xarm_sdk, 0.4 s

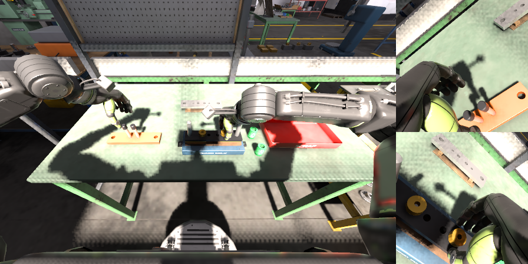R 433 -99 80, -1 0 -100, 99 11 -1, 37, tips 15 21 124, 21 73 125, 4 73 125, -12 74 122, -27 76 109. L 459 269 128, 0 -7 -100, -100 5 0, 66, tips 15 -6 124, 21 -87 126, 4 -87 125, -12 -88 122, -28 -89 109. Base. Head 0 48. Camera 101 1 446, 67 0 -74, 0 -100 0
right.set_servo_cartesian([432.6, -98.9, 80.5, -179.7, 0.0, 96.2])
right.set_gripper_position(331)
right.move_thumb(15.0, 20.7, 124.1)
right.move_index(21.3, 73.0, 125.2)
right.move_middle(3.8, 73.1, 125.2)
right.move_ring(-12.4, 74.3, 121.9)
right.move_little(-27.4, 76.2, 108.9)
left.set_servo_cartesian([459.2, 268.8, 128.2, 180.0, -4.3, -93.0])
left.set_gripper_position(581)
left.move_thumb(15.2, -6.4, 124.1)
left.move_index(21.1, -86.9, 125.7)
left.move_middle(3.8, -87.2, 125.2)
left.move_ring(-12.4, -87.6, 121.6)
left.move_little(-27.5, -88.8, 109.4)
base.move(0.0, 0.0, 0.0)
head.move(0.1, 47.9)

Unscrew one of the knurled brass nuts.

right.set_servo_cartesian([432.8, -98.9, 75.5, -179.7, 0.0, 96.2])
right.set_gripper_position(334)
right.move_thumb(15.1, 20.2, 124.1)
right.move_index(21.3, 73.7, 125.2)
right.move_middle(3.8, 73.0, 125.3)
right.move_ring(-12.4, 74.2, 121.8)
right.move_little(-27.4, 76.1, 108.9)
left.set_servo_cartesian([459.3, 268.9, 128.1, 180.0, -4.2, -93.0])
left.move_thumb(15.2, -6.7, 124.1)
left.move_index(21.1, -86.7, 125.7)
left.move_middle(3.7, -87.6, 125.1)
left.move_ring(-12.4, -87.4, 121.6)
left.move_little(-27.4, -88.8, 109.4)
base.move(-0.1, 0.2, 0.0)
head.move(0.0, 47.8)
